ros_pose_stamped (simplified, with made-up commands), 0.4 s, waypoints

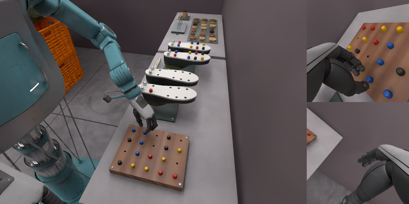R 407 -197 240, 0 0 -100, 100 0 0, 96, tips 15 -12 123, 21 106 124, 4 106 125. L 436 183 41, 0 0 -100, -96 28 0, 22, tips 15 -28 124, 24 -66 126, 7 -66 125. Base. Camera 627 -218 586, -26 68 -68, 94 34 -1
right_pose: {position: {x: 0.4070, y: -0.1965, z: 0.2403}, orientation: {x: 0.707, y: 0.707, z: 0.000, w: 0.000}}
right_gripper: {position: 0.0960}
right_thumb: {thumb_x: 0.0150, thumb_y: -0.0120, thumb_z: 0.1231}
right_index: {index_x: 0.0212, index_y: 0.1056, index_z: 0.1243}
right_middle: {middle_x: 0.0040, middle_y: 0.1063, middle_z: 0.1253}
left_pose: {position: {x: 0.4358, y: 0.1828, z: 0.0413}, orientation: {x: 0.598, y: -0.801, z: -0.001, w: 0.002}}
left_gripper: {position: 0.0225}
left_thumb: {thumb_x: 0.0148, thumb_y: -0.0283, thumb_z: 0.1245}
left_index: {index_x: 0.0241, index_y: -0.0658, index_z: 0.1257}
left_middle: {middle_x: 0.0067, middle_y: -0.0657, middle_z: 0.1253}
base: {forward: 0.0000, left: 0.0000, turn_left: 0.000}

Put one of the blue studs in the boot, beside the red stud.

right_pose: {position: {x: 0.4070, y: -0.1965, z: 0.2401}, orientation: {x: 0.707, y: 0.707, z: 0.000, w: 0.000}}
left_pose: {position: {x: 0.4356, y: 0.1795, z: 0.0161}, orientation: {x: 0.597, y: -0.802, z: -0.001, w: 0.001}}
left_gripper: {position: 0.0222}
left_thumb: {thumb_x: 0.0149, thumb_y: -0.0282, thumb_z: 0.1244}
left_index: {index_x: 0.0241, index_y: -0.0659, index_z: 0.1257}
